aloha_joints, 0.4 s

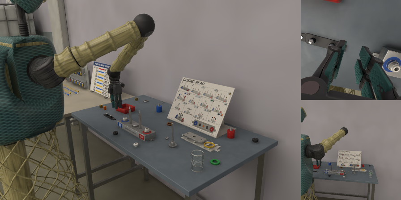R joints 118 27 46 127 -86 -53 93, 542 -60 104, -1 -1 -100, -7 -100 1, 29. Torso joints 731. Base. Camera -377 -1515 668, 61 73 -30, 76 -65 -4
[2.058, 0.475, 0.809, 2.224, -1.496, -0.923, 1.625, 0.26, 0.731, 0.000, 0.000, 0.000]

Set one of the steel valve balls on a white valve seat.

[1.987, 0.369, 0.829, 2.159, -1.532, -0.891, 1.700, 0.26, 0.731, 0.000, 0.000, 0.000]
